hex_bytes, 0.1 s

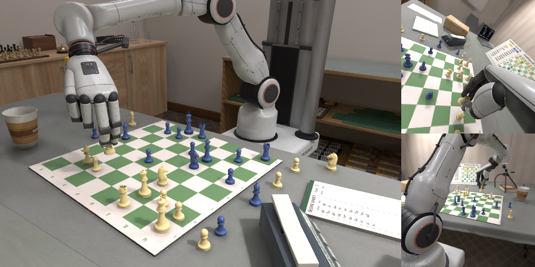R -221 310 725, 2 100 2, 43 1 -90, 8, tips 21 50 176, 34 79 178, 8 80 178, -14 60 80, -31 60 72. Base. Camera 415, 1 38 92, 100 -2 0

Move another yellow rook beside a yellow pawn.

75D8AD813800800800FFF800800800800800800800800800800800800800800800800800800
